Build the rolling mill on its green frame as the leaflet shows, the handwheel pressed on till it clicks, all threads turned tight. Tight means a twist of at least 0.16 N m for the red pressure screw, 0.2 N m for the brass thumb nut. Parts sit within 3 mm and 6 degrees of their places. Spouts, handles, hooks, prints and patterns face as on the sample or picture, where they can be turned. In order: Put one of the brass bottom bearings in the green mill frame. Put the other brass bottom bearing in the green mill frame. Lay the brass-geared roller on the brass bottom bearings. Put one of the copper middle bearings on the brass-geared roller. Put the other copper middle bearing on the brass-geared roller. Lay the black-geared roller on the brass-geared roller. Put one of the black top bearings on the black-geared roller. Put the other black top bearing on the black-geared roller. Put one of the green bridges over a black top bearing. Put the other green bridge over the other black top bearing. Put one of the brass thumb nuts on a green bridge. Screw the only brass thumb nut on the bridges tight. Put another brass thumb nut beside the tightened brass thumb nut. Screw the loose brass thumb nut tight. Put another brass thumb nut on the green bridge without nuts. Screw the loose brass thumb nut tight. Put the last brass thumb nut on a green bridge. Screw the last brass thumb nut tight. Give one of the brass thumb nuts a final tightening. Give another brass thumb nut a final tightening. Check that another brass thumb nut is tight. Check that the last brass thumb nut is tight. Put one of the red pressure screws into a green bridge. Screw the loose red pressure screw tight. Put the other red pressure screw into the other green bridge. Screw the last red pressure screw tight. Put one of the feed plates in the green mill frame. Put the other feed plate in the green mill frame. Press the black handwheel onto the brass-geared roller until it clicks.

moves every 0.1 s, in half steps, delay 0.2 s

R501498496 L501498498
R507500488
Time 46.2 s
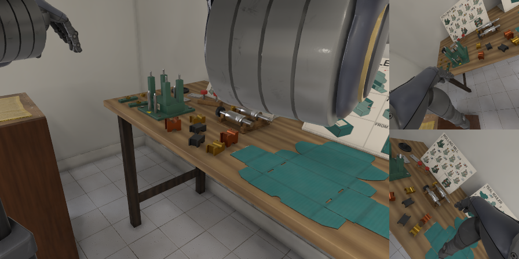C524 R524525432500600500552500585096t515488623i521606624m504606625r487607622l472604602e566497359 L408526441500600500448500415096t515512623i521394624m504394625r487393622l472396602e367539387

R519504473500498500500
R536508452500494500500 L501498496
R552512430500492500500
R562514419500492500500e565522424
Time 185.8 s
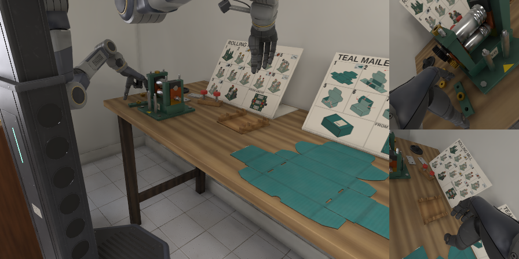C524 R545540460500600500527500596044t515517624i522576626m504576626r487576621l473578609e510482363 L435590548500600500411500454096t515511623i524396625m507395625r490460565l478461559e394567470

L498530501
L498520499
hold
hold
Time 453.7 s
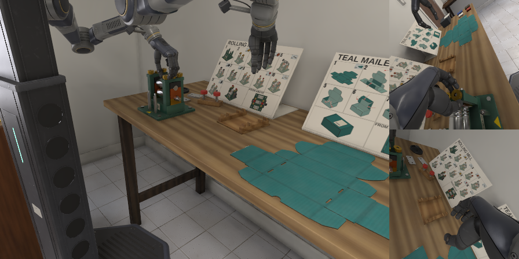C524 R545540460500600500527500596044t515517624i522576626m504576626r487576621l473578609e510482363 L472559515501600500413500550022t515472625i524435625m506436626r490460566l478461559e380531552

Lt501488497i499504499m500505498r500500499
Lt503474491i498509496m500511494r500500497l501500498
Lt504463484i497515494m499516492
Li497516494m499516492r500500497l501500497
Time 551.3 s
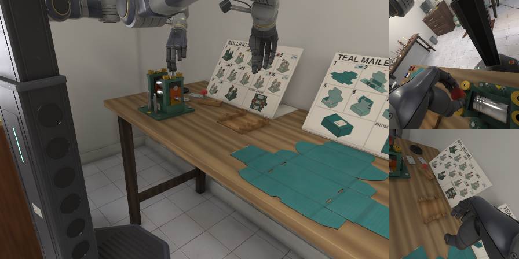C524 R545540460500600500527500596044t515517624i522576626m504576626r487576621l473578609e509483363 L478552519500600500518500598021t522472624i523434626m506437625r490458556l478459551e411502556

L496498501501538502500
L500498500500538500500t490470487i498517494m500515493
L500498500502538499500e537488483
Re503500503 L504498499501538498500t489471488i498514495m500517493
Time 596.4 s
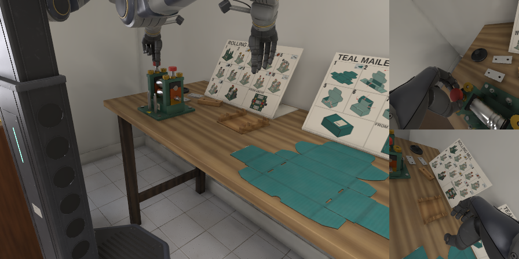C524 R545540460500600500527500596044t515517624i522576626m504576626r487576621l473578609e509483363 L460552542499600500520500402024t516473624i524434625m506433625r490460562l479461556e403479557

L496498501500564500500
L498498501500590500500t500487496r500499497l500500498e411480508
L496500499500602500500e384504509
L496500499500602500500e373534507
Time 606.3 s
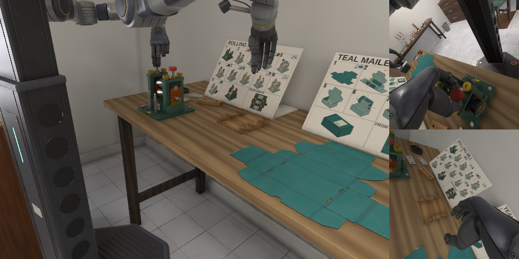C524 R545540460500600500527500596044t515517624i522576626m504576626r487576621l473578609e509483363 L459552542501600499504501600024t516474624i524435625m506434626r490457556l478458551e392504561

L498498499502556499500e552444491
L498498499502526499500
hold
L496498499500500500500
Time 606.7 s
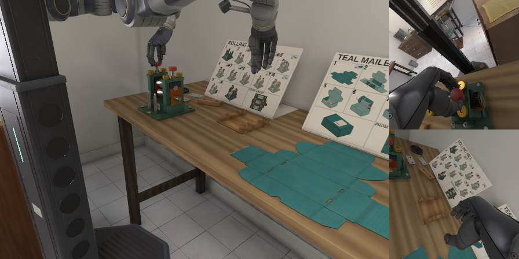C524 R545540460500600500527500596044t515517624i522576626m504576626r487576621l473578609e509483363 L460552542500600500553500585024t516474624i524434625m506434626r490457556l478458551e402494559

hold
L498498499
Le500514500
Le502528501
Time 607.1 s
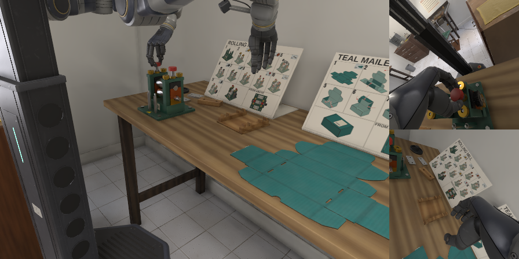C524 R545540460500600500527500596044t515517624i522576626m504576626r487576621l473578609e510483363 L459552542500600500554500584024t516474624i524434625m506435626r490457556l478458551e402494559

Lt499489497i499505498m500504498e502530499
L498498499500496500500t500497500i500501500m500501500
L498498499500490500500t500501500i500499500m500499500
L498500499500478500500t500502500i500498500m500498500
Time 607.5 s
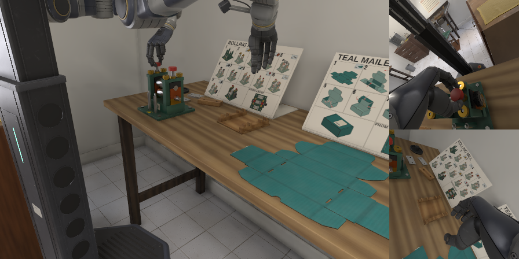C524 R545540460500600500527500596044t515517624i522576626m504576626r487576621l473578609e509483363 L459552542500600500553500585025t516474624i525434625m506434626r490457556l478458551e402499559

L498500499502462499500t500503500i500497500m500497500
L496500499502436499500t500504500i500495500m500495500
L496500499499412498500t500504500i500495500m500495500r500501502l500500503e421514509
L496500501499402498500t499502500i499497500r500502506l501502505
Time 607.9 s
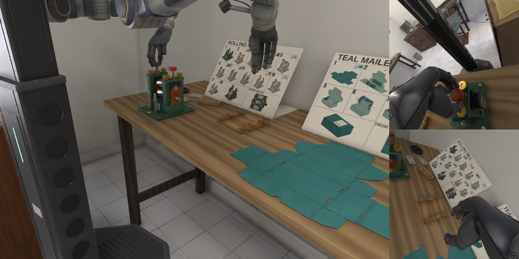C524 R545540460500600500527500596044t515517624i522576626m504576626r487576621l473578609e509483363 L460552542500600501525499597032t516478625i525430626m506430626r490457556l478458551e395501561

L496500501500400500500r500501504l501503504e406506499
L498500499500400500500r501503504l501502504
L498498499499402498500r500502504l500500503e404490487
L498498499499402498500r500501503
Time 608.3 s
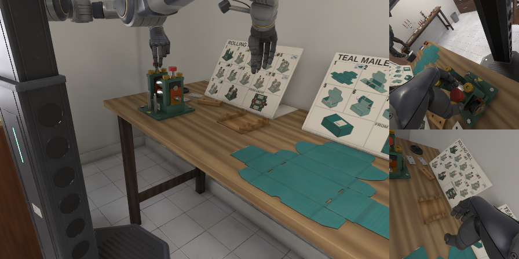C524 R545540460500600500527500596044t515517624i522576626m504576626r487576621l473578609e509483363 L459553542499600501452499588037t515480625i524427626m507427626r490460561l478461556e374503561

L498498499500404500500r500500502l500500502e430460483
L498498499499412498500
L498498499499422498500r500499501e469434486
L499500498499428498500r500499501
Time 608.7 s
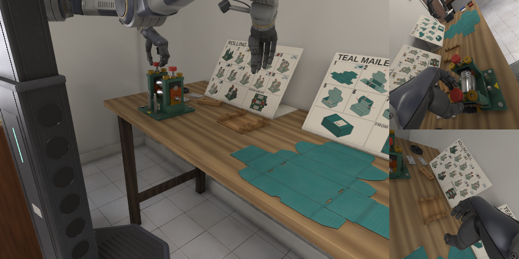C524 R545540460500600500527500596044t515517624i522576626m504576626r487576621l473578609e510483363 L459552542500600500406500535037t515480625i524427626m507427626r490461565l478461559e359495557

L499500498500432500500r500499501e505458496
L499500496500434500500e509498503
L499498498500434500500
L498498501500428500500
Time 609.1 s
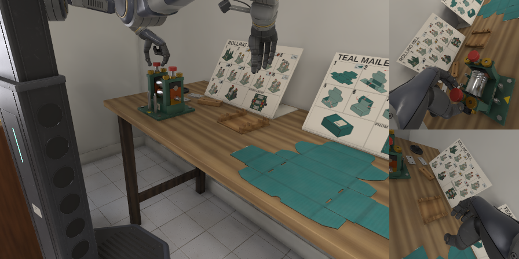C524 R545540460500600500527500596044t515517624i522576626m504576626r487576621l473578609e510483363 L459553542499600500401499484037t515480625i524427626m507427626r490460566l478461559e358486556

L501498502499424498500
L500498500499416498500
L500498500500406500500e604504519
L500498500502412499500
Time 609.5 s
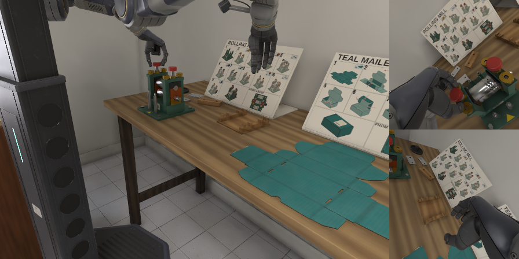C524 R545540460500600500527500596044t515517624i522576626m504576626r487576621l473578609e510483363 L459552542500600499420500440037t515480625i524427626m507427626r490460566l478461559e365487558

L500498500502428501500
L498500499501456502500e555504502
L496500499500482500500
L494500500500496500500
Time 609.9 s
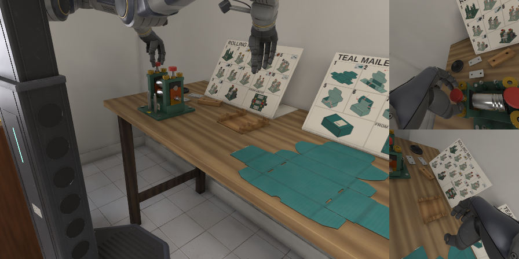C524 R545540460500600500527500596044t515517624i522576626m504576626r487576621l473578609e510483363 L460552542500600500467500406037t515480625i524427626m506427626r490460566l478461559e385489561

hold
L498500499
hold
Lt500494500i500506500m500506500
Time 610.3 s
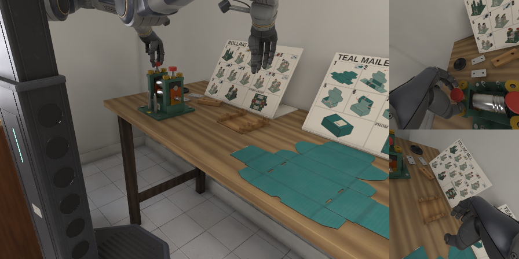C524 R545540460500600500527500596044t515517624i522576626m504576626r487576621l473578609e510483363 L459552542500600500470500404037t515480625i524427626m507427626r490460566l478461559e388488561

hold
Lt500494500i500506500m500506500
Lt500495500i500506500m500506500
Lt500498499i500502499m500502499
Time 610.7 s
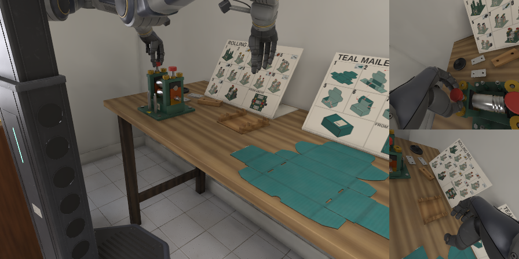C524 R545540460500600500527500596044t515517624i522576626m504576626r487576621l473578609e510483363 L459552542500600500470500405027t515475625i524433626m507432626r490460566l478461559e388488561

Lt500493498i499503499m500504498r500500499
Lt501487496i499505498m499506497r500500497l501500497
Lt501485496i499507498m499508497
Lr500500497
L498498499500504500500i499507498r500500497l501499498
L498498499500512500500l501499498
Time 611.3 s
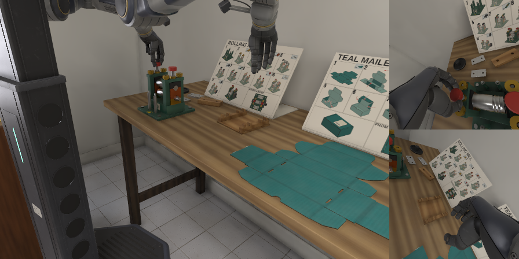C524 R545540460500600500527500596044t515517624i522576626m504576626r487576621l473578609e510483363 L459552542500600500470500405024t515473624i524434625m506433626r490460563l479461557e388488561

L498498501500524500500r500500497l500500498
L498498501500540500500l500500498
L498500499498568501500r500499497l500500498e417490493
L498500499498588501500
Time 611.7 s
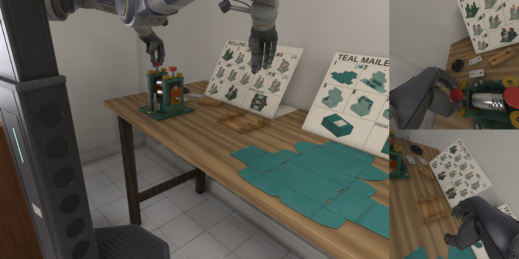C524 R545540460500600500527500596044t515517624i522576626m504576626r487576621l473578609e510483363 L460552542500600500457500410024t516473624i524434625m506434625r490460560l479460554e382488561

L496498499499588498500l500499498e408488479
L496500499499584498500t499486496r499499499e431474477
L498500499500576500500
L498498499500568500500
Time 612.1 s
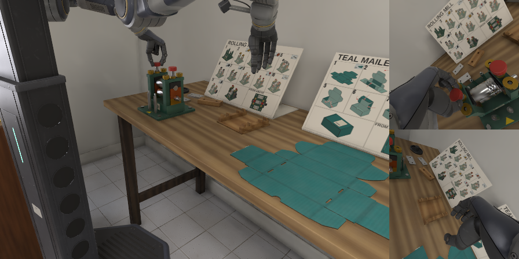C524 R545540460500600500527500596044t515517624i522576626m504576626r487576621l473578609e510483363 L459552542499600500413499451024t516473624i524434625m505434625r490459557l479459552e363484558

L498498501499564498500r500499499l500499499
L500498500499566498500
L500498500499568498500e498592507
L500498500500570500500e511624507
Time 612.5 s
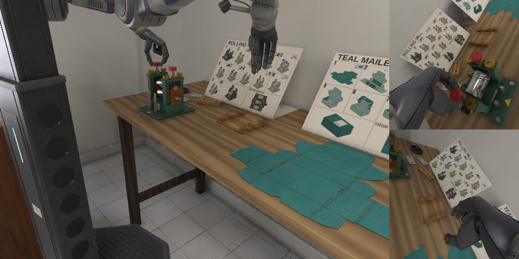C524 R545540460500600500527500596044t515517624i522576626m504576626r487576621l473578609e510483363 L459552542500600500400500500024t516473624i524434625m505434625r490458556l478458551e358487556

L500498500500580500500
L499498498500592500500
L499500498500588500500t496486497m501506498r500499500
L499500498501574502500
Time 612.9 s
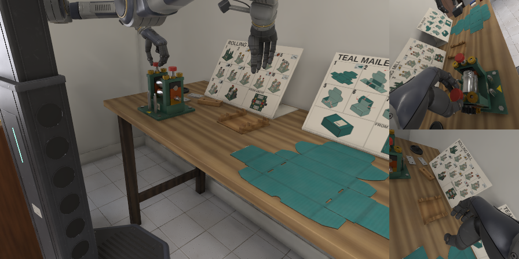C524 R545540460500600500527500596044t515517624i522576626m504576626r487576621l473578609e510483363 L459552542500600500416500554023t518473624i524434625m505435625r490458556l478458551e364507558

L497500497501548502500t494486496m501505498
L497500497
hold
hold
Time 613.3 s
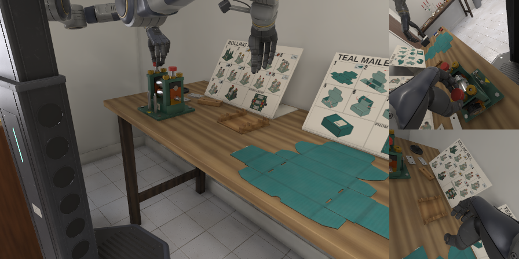C524 R545540460500600500527500596044t515517624i522576626m504576626r487576621l473578609e510483363 L460552542500600500447501585024t517474625i524434625m506436625r490457556l478458550e373509560

hold
hold
L498500499500502500500t498490498i499504499m500503499
Lt500498500i500501500m500501500
Lt500501500i500499500m500499500
